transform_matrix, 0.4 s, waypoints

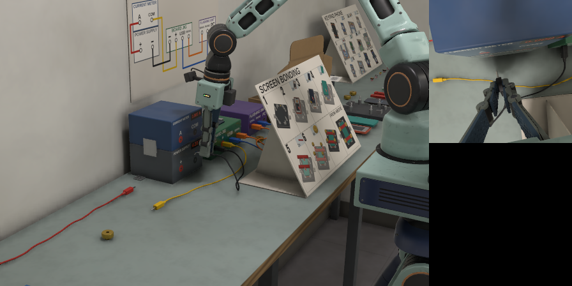R 529 24 97, 13 2 -99, 12 -99 0, 11. Base. Camera -245 1341 659, 47 -82 -34, -87 -50 0
matrix: 0.983 0.122 0.134 0.529 0.121 -0.992 0.016 0.024 0.135 0.000 -0.991 0.097; gripper: 0.011
base: 0.000 0.000 0.000

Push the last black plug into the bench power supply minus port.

matrix: 0.991 -0.003 0.135 0.546 -0.002 -1.000 -0.010 -0.029 0.135 0.010 -0.991 0.058; gripper: 0.000
